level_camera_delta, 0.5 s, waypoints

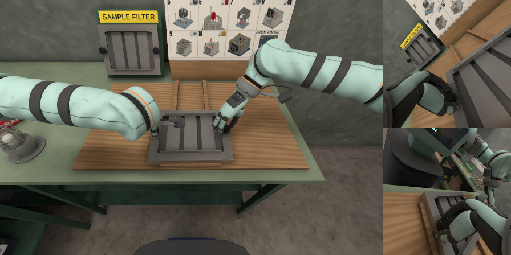R 102 367 282, -1 100 0, -86 -1 -51, 24, tips 13 19 105, 18 58 106, 3 54 105. L -110 368 275, 2 100 0, 28 0 -96, 22, tips 13 -21 105, 18 -57 106, 3 -54 106. Base. Head 0 40. Camera 424, 0 79 61, 100 0 0

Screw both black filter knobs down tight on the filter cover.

R501501500500500500479t501516496i500491497m500493498 L500501500500500500481t501477492i499515495m501509497 B500500500
